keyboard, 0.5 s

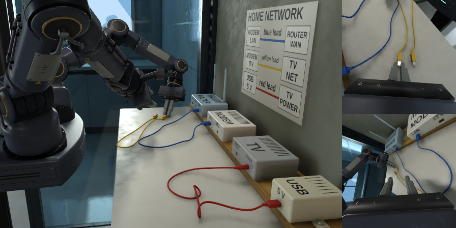R -65 225 947, 31 49 81, 28 77 -58, 34. L -15 355 1212, -23 79 -56, -92 1 39, 7. Base. Camera 372, 0 28 96, 100 0 0

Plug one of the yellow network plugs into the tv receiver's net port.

R> d2 f7 w7 L> d1 r24 s15 k1 e4 l4 x7
